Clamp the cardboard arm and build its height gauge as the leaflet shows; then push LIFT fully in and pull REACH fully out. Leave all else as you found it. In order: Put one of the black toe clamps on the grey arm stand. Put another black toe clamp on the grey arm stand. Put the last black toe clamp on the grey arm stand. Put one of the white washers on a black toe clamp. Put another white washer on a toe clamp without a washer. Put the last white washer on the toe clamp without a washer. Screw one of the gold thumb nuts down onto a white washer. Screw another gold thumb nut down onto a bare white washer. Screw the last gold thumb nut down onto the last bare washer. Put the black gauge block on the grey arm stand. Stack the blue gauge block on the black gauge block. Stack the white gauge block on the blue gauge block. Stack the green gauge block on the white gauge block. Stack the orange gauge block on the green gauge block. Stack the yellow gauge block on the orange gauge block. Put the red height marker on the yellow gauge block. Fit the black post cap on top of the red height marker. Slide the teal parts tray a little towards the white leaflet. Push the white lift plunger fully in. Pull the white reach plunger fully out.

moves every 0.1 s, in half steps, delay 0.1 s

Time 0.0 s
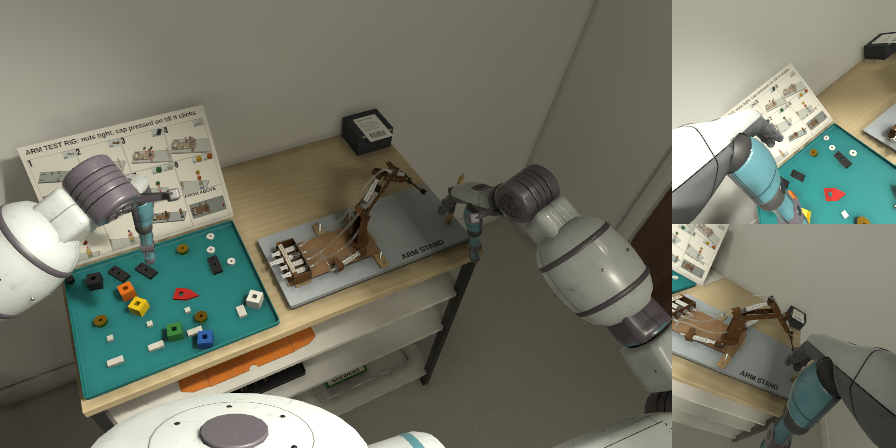C548 R575708436500600500470500595119t521486652i530630654m506630655e648690324 L411687417500600501530501404119t522514652i530370654m506370654e337676321

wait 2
L496500498 B500499500
L494500496 B500498499
L492500497 B500497498
L490500495 B501496498
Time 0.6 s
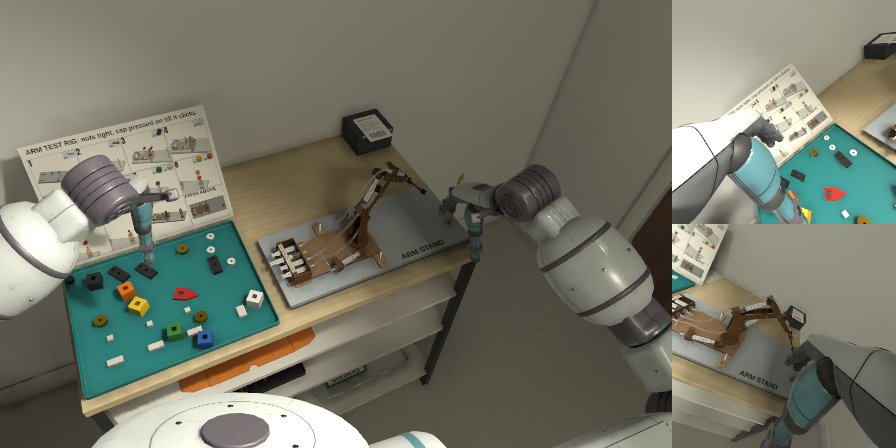C548 R576708436500600500470500595119t521486652i530630654m506630655e648690324 L411687416500600501529501404119t522514652i530370654m506370654e337676320

L486500493500498500500 B501495498
L484500493 B501494498
L479500491 B500494497
L477500490 B500493496
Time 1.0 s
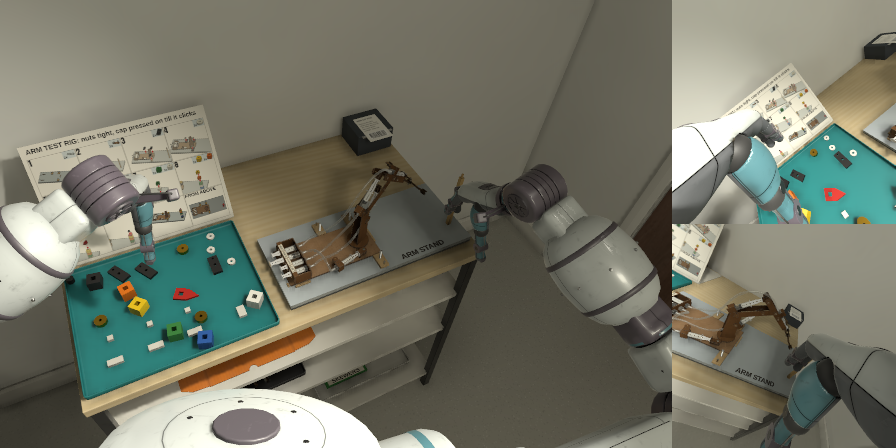C548 R579708436500600500470500596119t521486652i530630654m506630655e651690324 L411687417500600501530501404119t522514652i530370654m506370654e338676320

L475500488500498500500 B501492496
L473498488 B501490496
L471500488500498500500 B501490496
L471500486 B501489495
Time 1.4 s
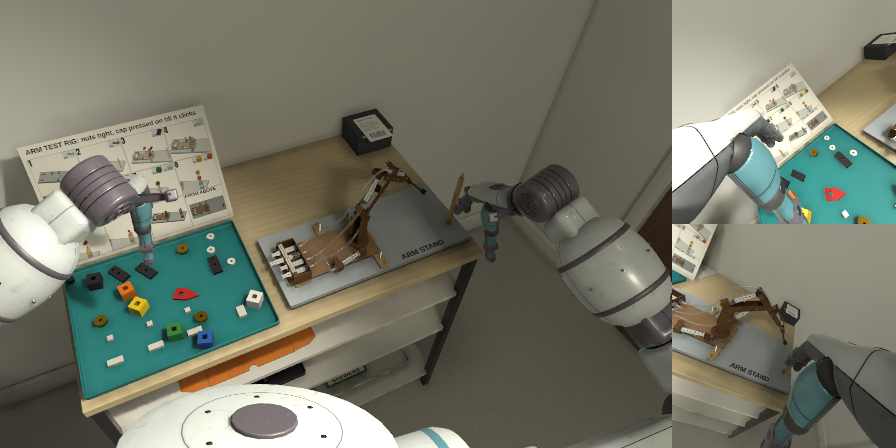C548 R585708436500600500472500596119t521486652i530630654m506630655e655690323 L411687417500600501529501404119t522514652i530370654m506370654e339677318

L467500485500498500500e483496471 B501489495
L464500483498496500500e483496471 B501488494
L462500481e481498466 B502487494
L462500484500498500500 B502486494
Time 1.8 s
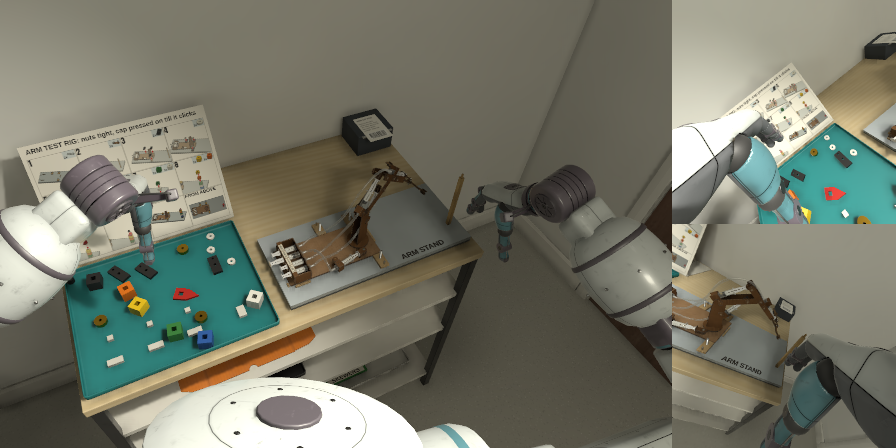C548 R593708437500600500473500596119t521486652i530630654m506630655e661690323 L411687416500600501530500405119t522514652i530370654m506370654e341677316

L458500482 B501486494
L458502480500498500500 B501486493
L455500479500496500500 B502485493
L453500479 B502484493
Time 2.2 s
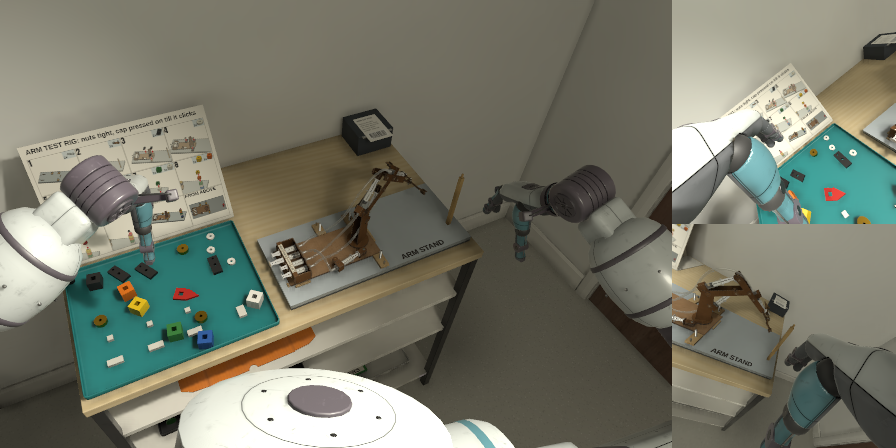C548 R602708437500600500475500597119t521486652i530630654m506630655e668690322 L411687416500600501529501404119t522514652i530370654m506370654e344677314

L455500479500498500500 B501484493
L455500478500496500500 B501484493
L450498476e482494454 B502484492
L451500479498496500500e481492454 B502483492
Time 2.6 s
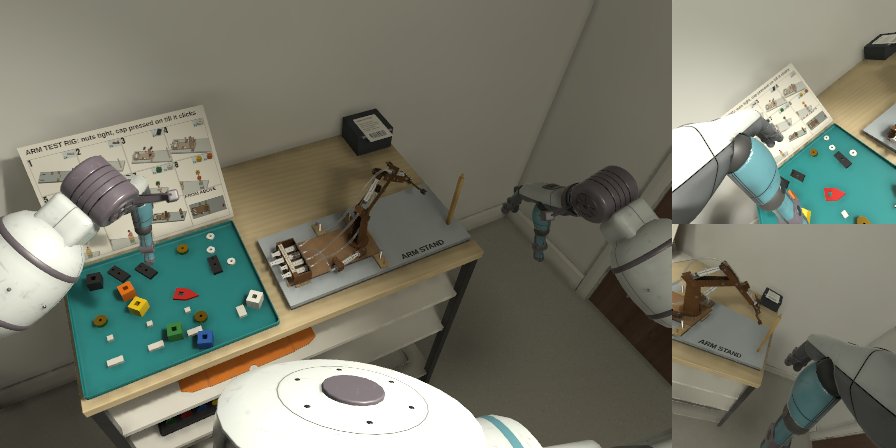C548 R613708438500600500477500597119t521486652i530630654m506630655e676690321 L411687416500600501530501404119t522514652i530370654m506370654e347678310

L450500479 B502483492
L450500477500498500500 B502483493
L450500478500496500500 B502483493
L449500476 B501483492
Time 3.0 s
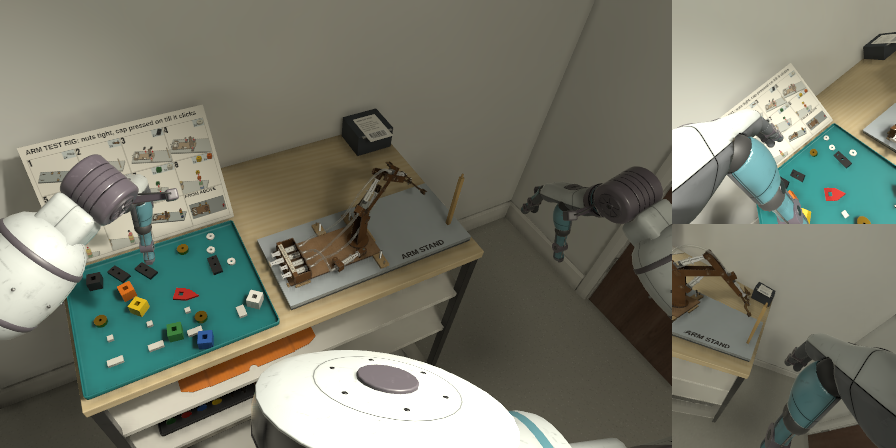C548 R624708438500600500480500598119t521486652i530630654m506630655e685690319 L411687417500600501529501404119t522514652i530370654m506370654e352677307

L449500476500498500500 B501483492
L451498476500496500500 B502483492
L451498478 B502483492
L452502481500496500500 B502483492
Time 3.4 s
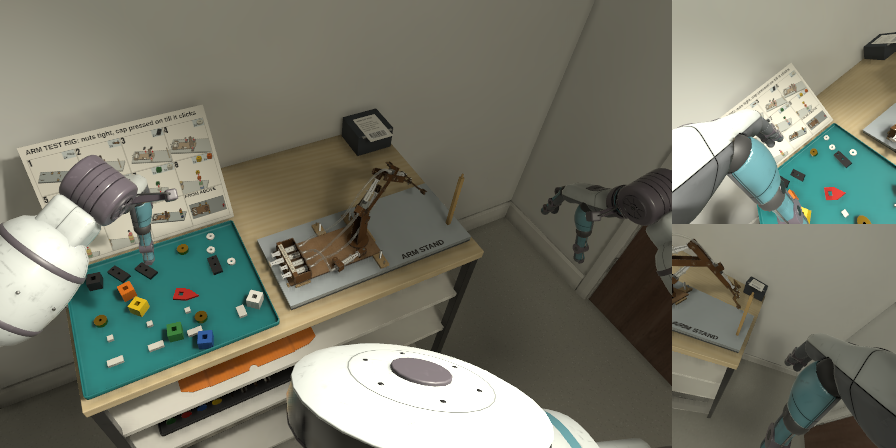C548 R636708437500600500482500598119t521486652i530630654m506630655e693690318 L411687416500600501529501404119t522514652i530370654m506370654e357677303

L451502479 B501483493
L453500477500498502500 B501484493
L454498477500496502500e491490455 B502485493
L455500479 B502485493
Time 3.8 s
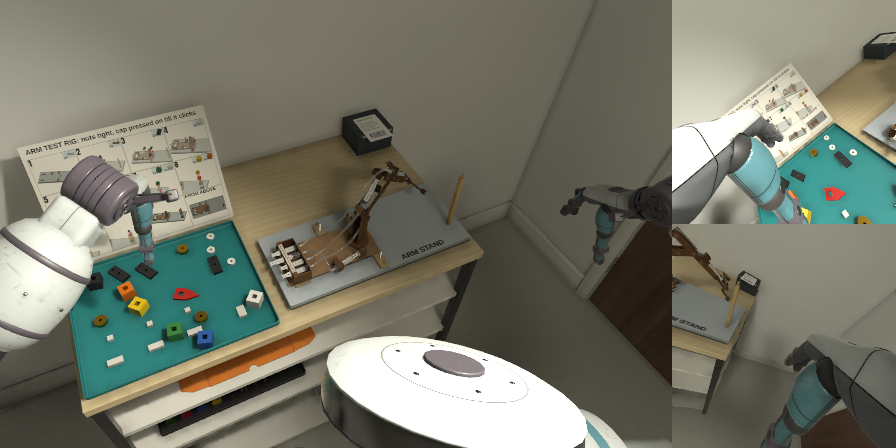C548 R647708437500600500484500599119t521486652i530630654m506630655e702690316 L411687416500600501529501404119t522514652i530370654m506370654e363677299

L455500483 B501485493
L459500482500498500500 B501485493
L461498480500496500500 B502486494
L462500480 B502487494
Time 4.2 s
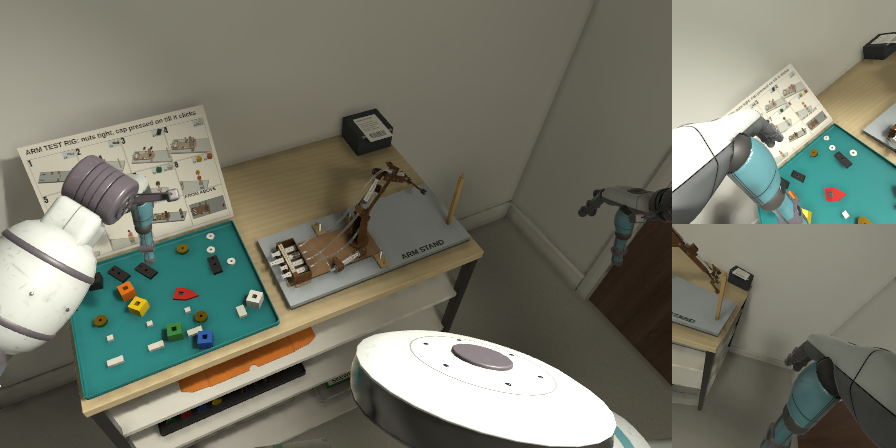C548 R657708436500600500486500599119t521486652i530630654m506630655e709690314 L411687417500600501529501404119t522514652i530370654m506370654e369675296

L463502484500498500500 B501488494
L466502486500498500500 B501488495
L467498484500498500500 B501489495
L469498485500498500500 B501490495
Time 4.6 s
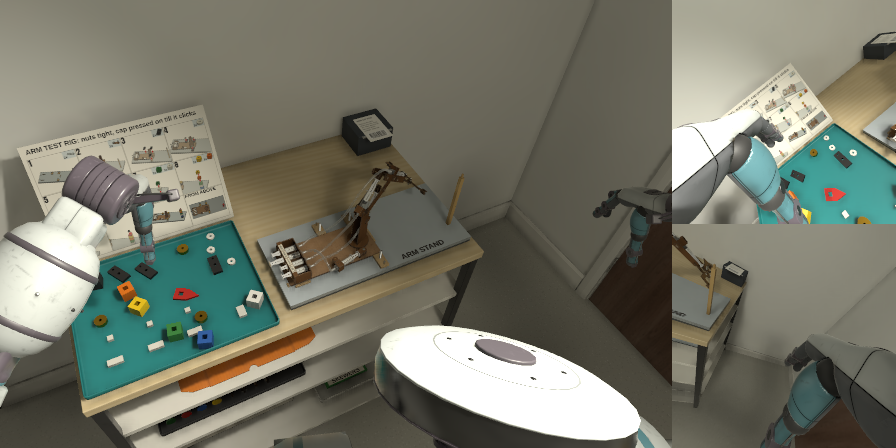C548 R665708435500600500488500599119t521486652i530630654m506630655e716690312 L411688417500600501529501404119t522514652i530370654m506370654e374675293

L470500489 B501490496
L472502489500498500500 B501491496
L477500490500498500500 B501492496
L481500491 B501493497
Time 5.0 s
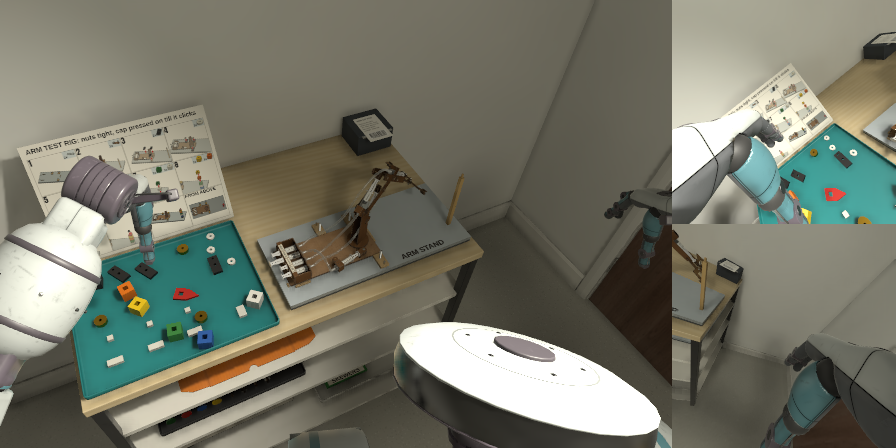C548 R672708435500600500489500599119t521486652i530630654m506630655e720690311 L411687417500600501529501404119t522514652i530370654m506370654e378674291

L481500491500498500500 B500494498
L483502492 B500495498
L488500493 B501495497
L491500496
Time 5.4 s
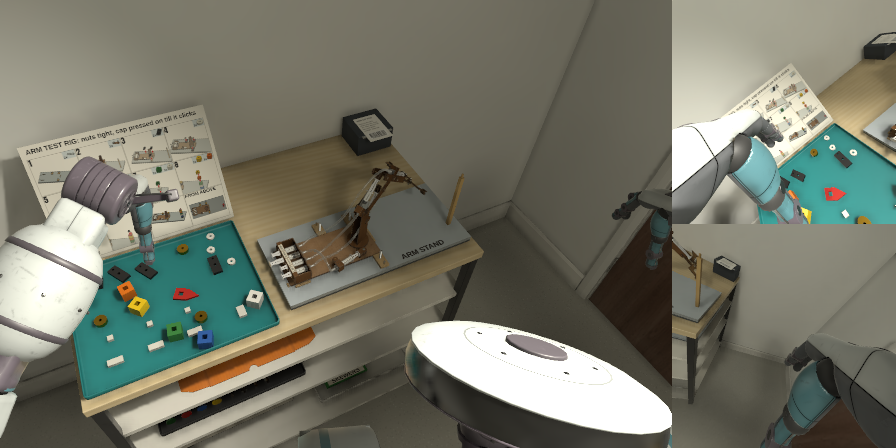C548 R675708434500600500490500599119t521486652i530630654m506630655e723690310 L411687416500600501529501404119t522514652i530370654m506370654e381673289

L494500500 B500497499
L493502498
hold
hold
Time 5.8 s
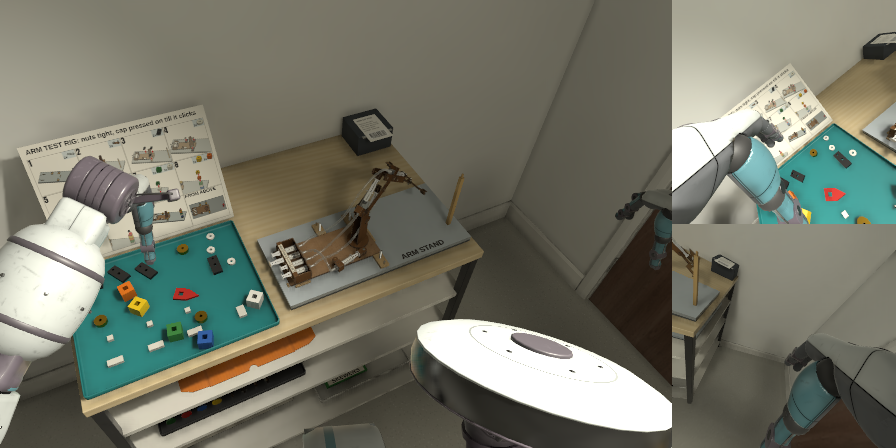C548 R677708434500600500490500600119t521486652i530630654m506630655e725690310 L411687417500600501529501404119t522514652i530370654m506370654e382673289

hold
hold
hold
hold
E508500
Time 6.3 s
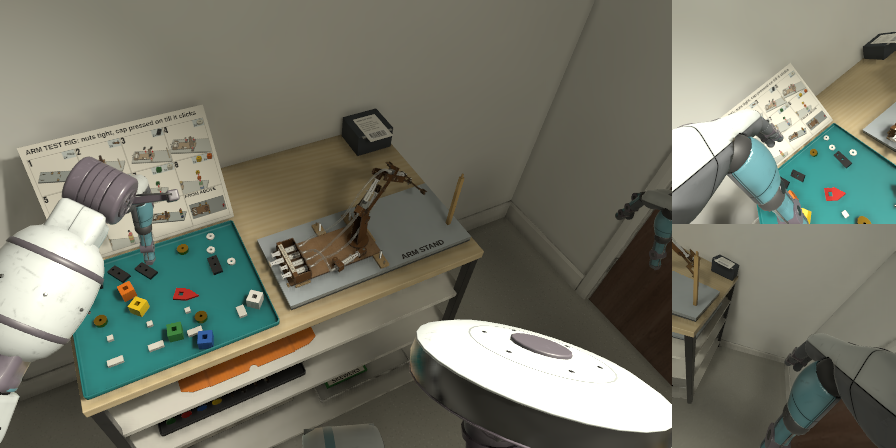C548 R677708434500600500490500600119t521486652i530630654m506630655e725690310 L411688417500600501529501404119t522514652i530370654m506370654e382673289

E532500
E565500
E596500
E613500
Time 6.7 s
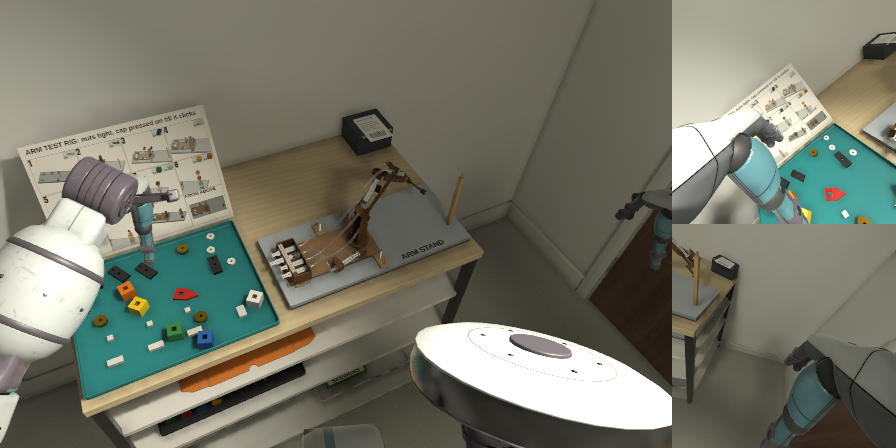C548 R677708434500600500490500600119t521486652i530630654m506630655e725690310 L411687417500600501529501404119t522514652i530370654m506370654e382673289

E610500
E588500
E554500
hold
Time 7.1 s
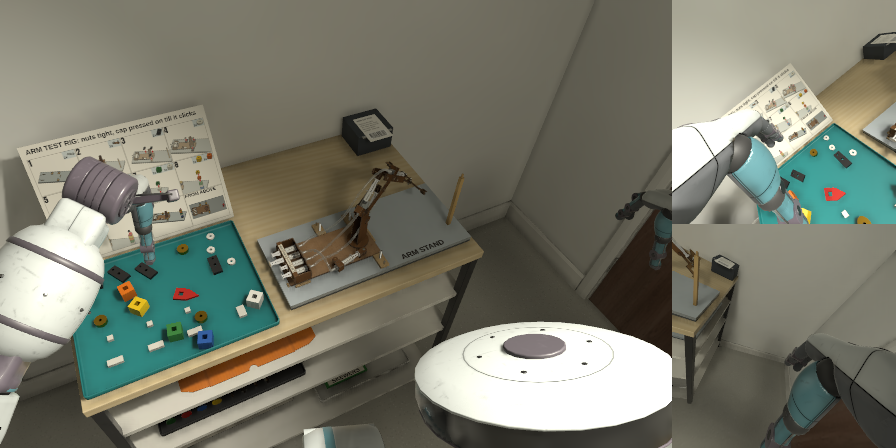C548 R677708434500600500490500600119t521486652i530630654m506630655e725690310 L411687417500600501529501404119t522514652i530370654m506370654e382673289

hold
hold
hold
hold
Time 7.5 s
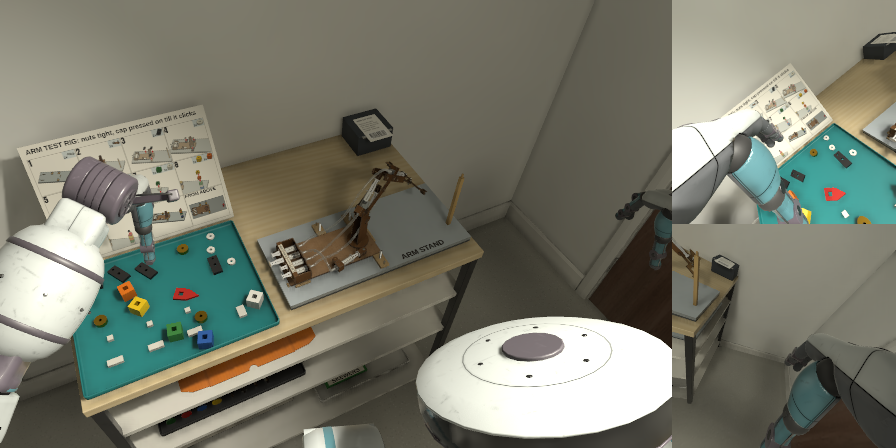C548 R677708434500600500490500600119t521486652i530630654m506630655e725690310 L411687417500600501529501404119t522514652i530370654m506370654e382673289

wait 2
L502502501500502500500
L504508502497506501500
L507516505494512500500
L511524509490520498500
L516530513489526500500
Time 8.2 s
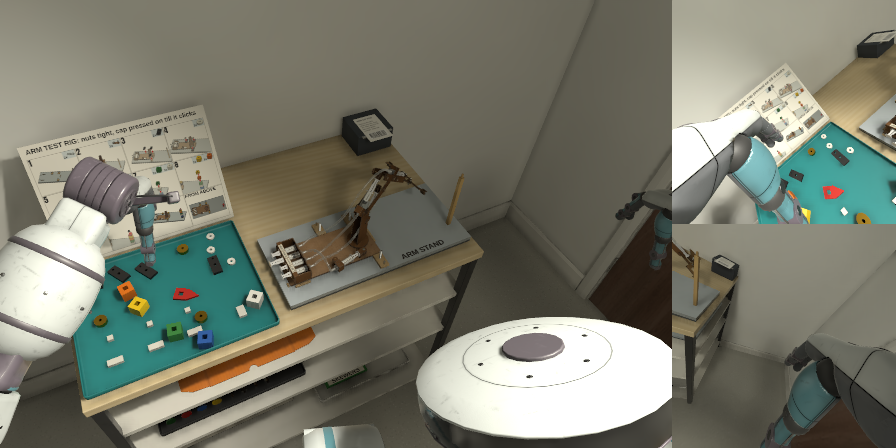C548 R677708434500600500490500600119t521486652i530630654m506630655e725690310 L412689417500600499524499403119t522514652i530370654m506370654e382674290

L520536515489532500500e500500526
L522540515488536497500e502498527
L524540516488540497500e503502529
L527542518489544495500e503504534
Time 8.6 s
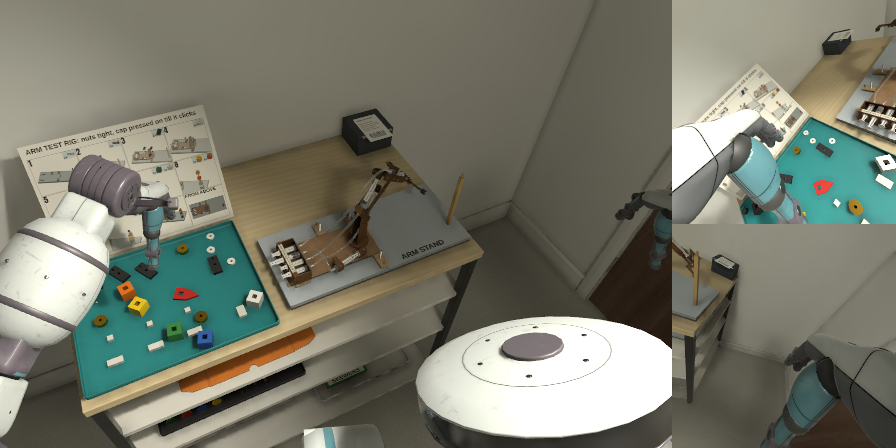C548 R677708434500600500490500600119t521486652i530630654m506630655e725690310 L416697420499599490501490400119t522514652i530370654m506370654e382674295

L528544520491548496500e504502536
L529542523493550495500e506500539
L529540525496550494500e506500537
L526538526499548493500e507498540
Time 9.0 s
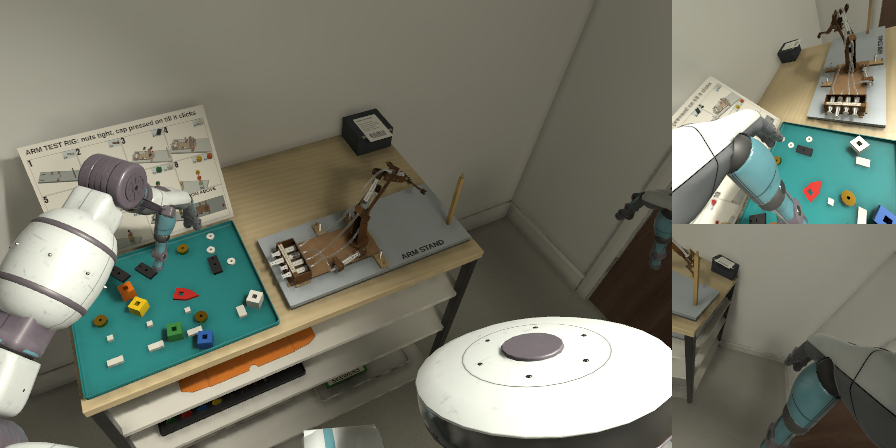C548 R677708434500600500490500600119t521486652i530630654m506630655e725690310 L422706424496599484465483408119t522514652i530370654m506370654e383675304

L526538526501546492500e508500538
L525534528506544492500e508496538
L522530526508542492500e509496536
L519524527509538493500e509494532
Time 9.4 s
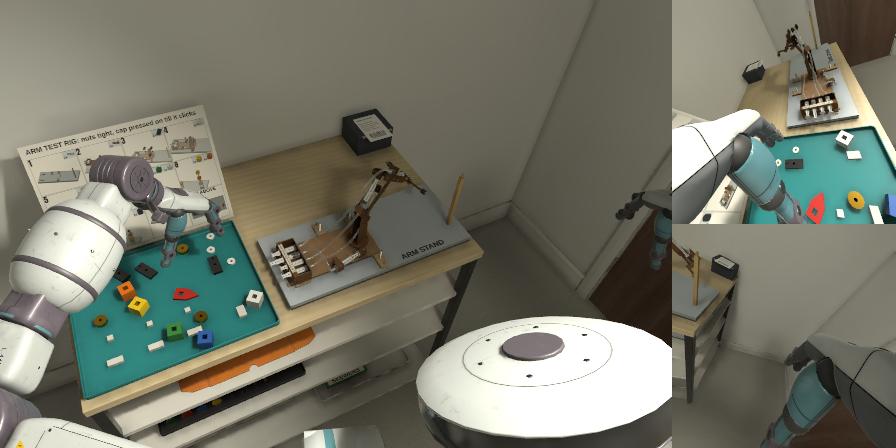C548 R677708434500600500490500600119t521486652i530630654m506630655e725690310 L428714430495599486434487426119t522514652i530370654m506370654e385674312

L517522527509534493500e509494532
L514520523509528493500e507496525
L512516522509524495500e507496520
L509510519508520497500e507494520
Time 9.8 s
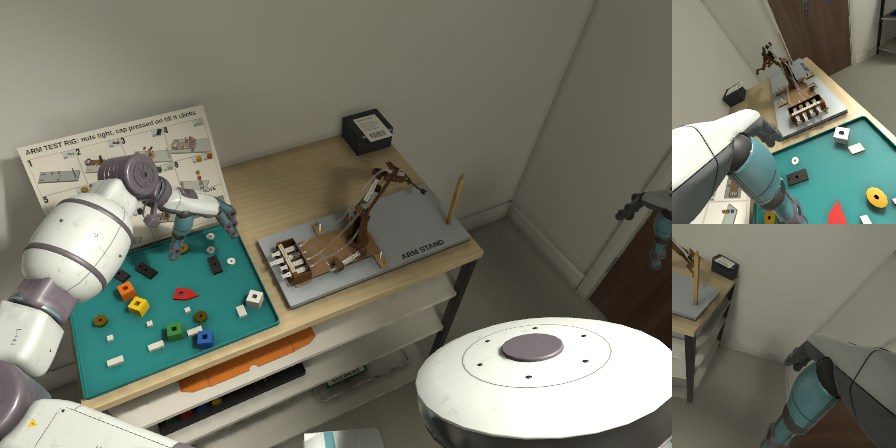C548 R677708434500600500490500600119t521486652i530630654m506630655e725690310 L432719436498600494417495445119t522514652i530370654m506370654e387673319

L507510514506514496500e505496515
L504506510505510498500e504496512
L502504505503506499500
hold
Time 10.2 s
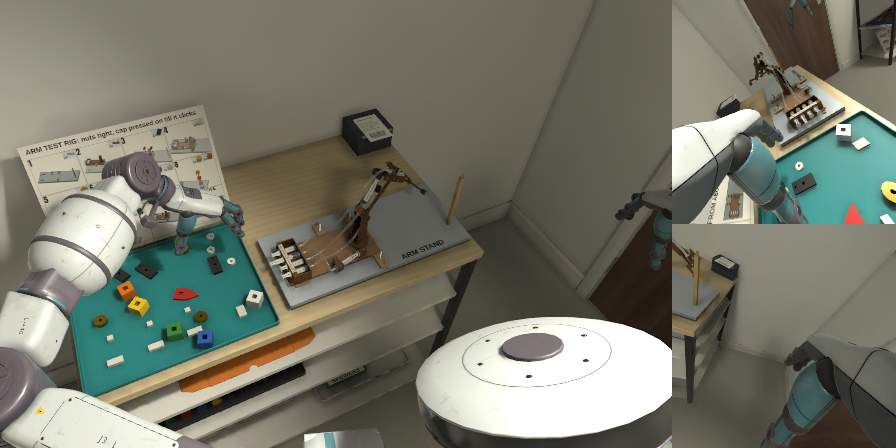C548 R677708434500600500490500600119t521486652i530630654m506630655e725690310 L433721440500600499410499455119t522514652i530370654m506370654e388672322

hold
hold
L502500501m500501500
Li498500500m500518500
Li495500500m501556481
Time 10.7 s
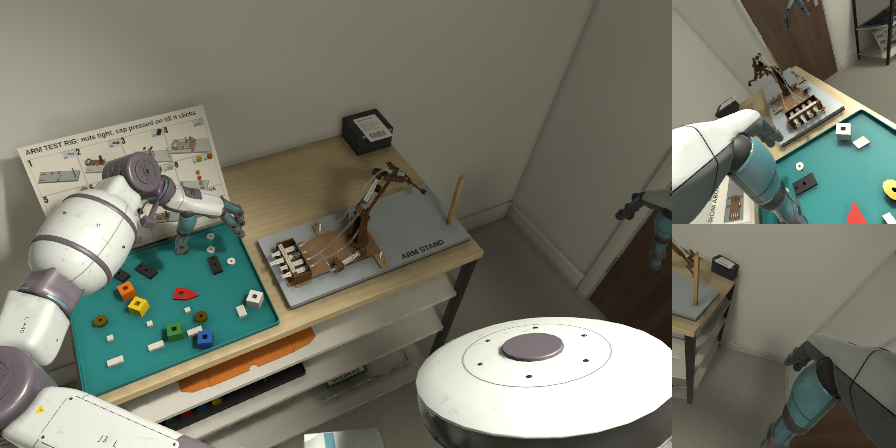C548 R677708434500600500490500600119t521486652i530630654m506630655e725690310 L434721440500600500410500456119t522514652i530370654m506370654e388672323

Li493500499m502567457
Li494500499m502552443
Lm502522458
hold
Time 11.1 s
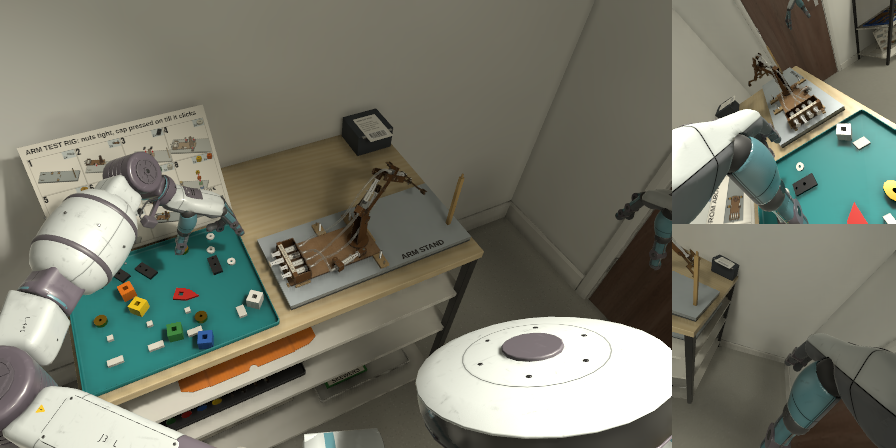C548 R677708434500600500490500600119t521486652i530630654m506630655e725690310 L434722440500600500410500456088t522514652i523371653m507439614e388672323

Lm500501493
hold
R499500502500498500500 L500502500t500499500i500508502m500500499
R491496511500488500500 L498520499502500496500t500495501i500512502
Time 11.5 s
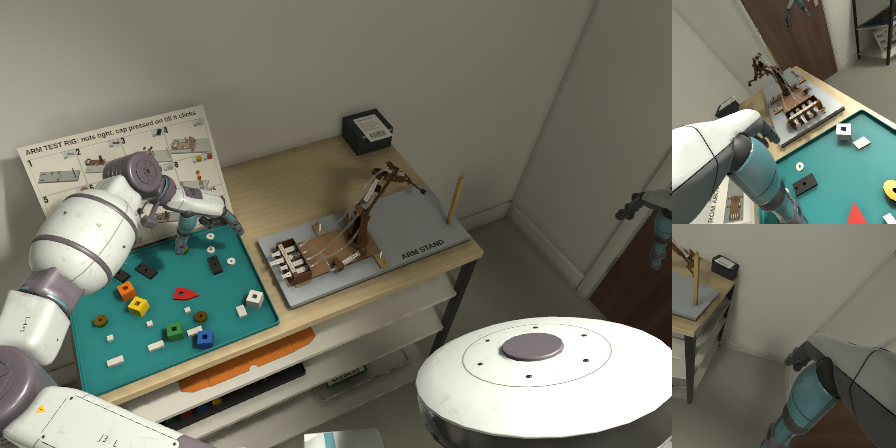C548 R677708434500600500490500600119t521486652i530630654m506630655e725690310 L434722440500600500410500456085t522514652i522371653m508445593e388672323

R484490524500476500500 L498540499506500492500t500492501i500514501
R478486532500468500500 L496556498507500488500t500490501i500512500
R475484535500464500500 L498558499507500488500t499490500i499510500
R475486535500462500500 L498548499504500491500t499490500i499510499
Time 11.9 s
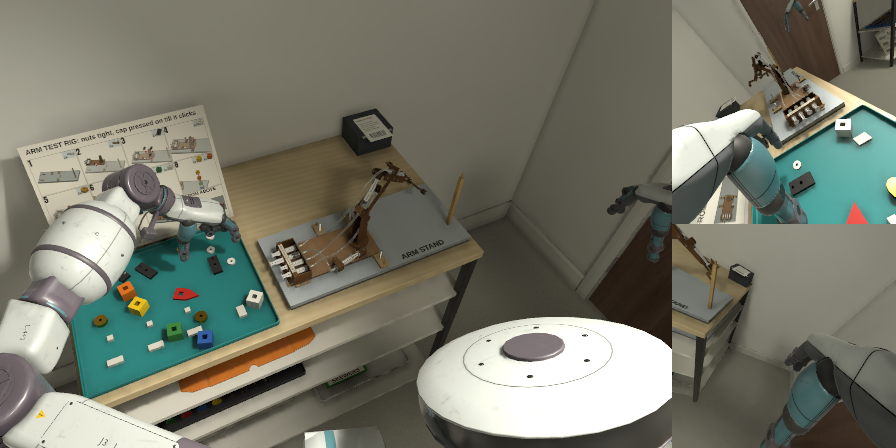C548 R674706439500600499475501597119t521486652i530630654m506630655e725678312 L434729440505600503410506456069t522506653i522386654m508445593e388676321

R477486536499462502500 L498534499503500493500t500490500i500511493
R478488537501462503500 L500520500t500489500i502511487e499502493
R477488536501462503500 L500510500t501490497i503510484e500496500
R477488536501464503500 L499502502501500498500t501489491i503509488
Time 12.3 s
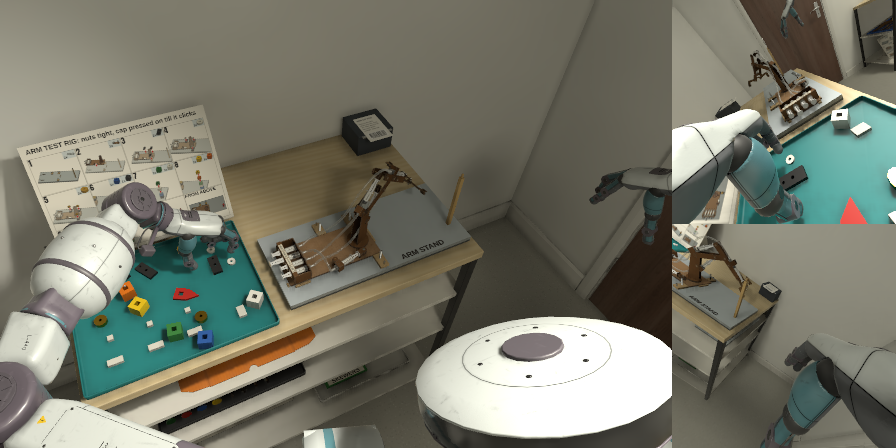C548 R669703446501600499449501586119t521486652i530630654m506630655e722654319 L434737440511599505411512457049t521493653i522402647m508445593e387679319

R476488538502464501500 Lt502489484i502509494
R477488536500464500500 Lt502490483i501503498
R477488536499464502500 Lt501491488i500503499
R477490536499462502500 Lt500491495i500503500
